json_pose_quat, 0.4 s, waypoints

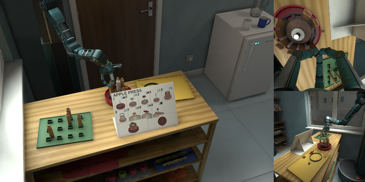R 516 267 173, 34 5 -94, 69 -69 22, 5, tips 0 -12 152, 8 5 151, -10 6 152. Base. Camera 1909 -59 1344, -71 26 -65, 35 94 -1
{"arm": {"position": [0.516, 0.267, 0.173], "rotation": [0.047, 0.904, 0.390, 0.170], "gripper": 0.005, "thumb": [0.000, -0.012, 0.152], "index": [0.008, 0.005, 0.151], "middle": [-0.010, 0.006, 0.152]}, "base": [0.000, 0.000, 0.000]}

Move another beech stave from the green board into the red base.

{"arm": {"position": [0.513, 0.269, 0.170], "rotation": [0.051, 0.906, 0.389, 0.161], "gripper": 0.003, "thumb": [0.000, -0.011, 0.151], "index": [0.008, 0.004, 0.150], "middle": [-0.008, 0.005, 0.152]}}
